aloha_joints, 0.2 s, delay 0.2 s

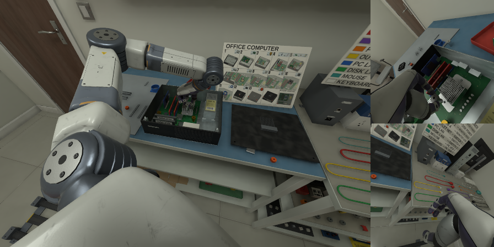R joints 121 78 -103 139 75 -79 63, 423 -268 186, 0 0 -100, 100 0 0, 37, tips 15 20 124, 24 73 125, 6 73 125, -10 40 66, -22 39 60. L joints 110 60 -118 109 78 -110 149, 467 405 89, 0 0 -100, 25 -97 0, 5, tips 15 -33 124, 15 -61 126, 7 -45 63, -10 -42 56, -22 -42 51. Torso joints 598. Base. Head 45 48. Camera 106 56 508, 47 48 -74, 71 -70 0
[1.920, 1.047, -2.055, 1.903, 1.358, -1.914, 2.604, 0.05, 0.015, -0.033, 0.124, 0.015, -0.061, 0.126, 0.007, -0.045, 0.063, -0.010, -0.042, 0.056, -0.022, -0.042, 0.051, 2.110, 1.356, -1.802, 2.427, 1.302, -1.373, 1.099, 0.39, 0.015, 0.020, 0.124, 0.024, 0.073, 0.125, 0.006, 0.073, 0.125, -0.010, 0.040, 0.066, -0.022, 0.039, 0.060, 0.598, 0.000, 0.000, 0.000, 0.789, 0.837]

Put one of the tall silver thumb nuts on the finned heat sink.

[1.907, 1.047, -2.056, 1.903, 1.350, -1.903, 2.609, 0.00, 0.016, -0.046, 0.120, 0.017, -0.048, 0.121, 0.007, -0.045, 0.063, -0.011, -0.042, 0.056, -0.022, -0.042, 0.051, 2.110, 1.356, -1.802, 2.427, 1.302, -1.373, 1.099, 0.39, 0.015, 0.020, 0.124, 0.024, 0.073, 0.125, 0.006, 0.073, 0.125, -0.010, 0.040, 0.065, -0.021, 0.039, 0.059, 0.598, 0.000, 0.000, 0.000, 0.787, 0.837]
